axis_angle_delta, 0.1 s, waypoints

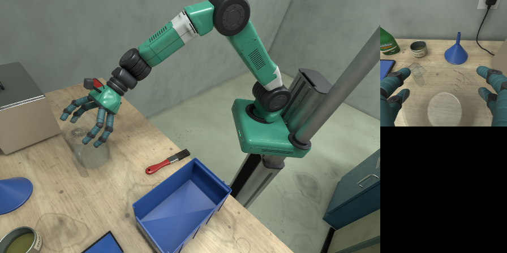R 714 267 1077, 53 62 -57, 76 -65 0, 103, tips 18 -59 147, 18 60 146, -18 64 144, -18 -64 144. Camera 458 662 1516, -11 -72 -69, -99 0 15

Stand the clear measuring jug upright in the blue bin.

position: -0.1 0.0 2.8; rotation: -0.17 -0.30 0.94 0.2; gripper: 10.3; thumb: 0.0 0.0 0.0; index: 0.0 0.0 0.0; middle: 0.0 -1.2 0.2; ring: 0.0 1.0 0.2
